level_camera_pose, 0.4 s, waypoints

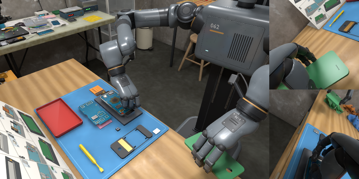R -21 522 573, -1 100 4, 53 4 -85, 0, tips 17 36 108, 25 55 109, 6 45 64, -13 42 57. L 199 444 310, 1 100 0, 89 -1 47, 67, tips 17 -6 124, 28 -90 124, 6 -90 125, -16 -90 121. Camera 1355, 0 61 79, 100 1 0
R495630393499600504553504415000t500500500i500500500m500500500r500500500 L550611328501600500589499547067t500500500i500500500m500500500r500500500

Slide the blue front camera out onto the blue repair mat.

Rt501509496i499491494 L550611328501600500589499547052t500487500i502507501m500505500r498502500
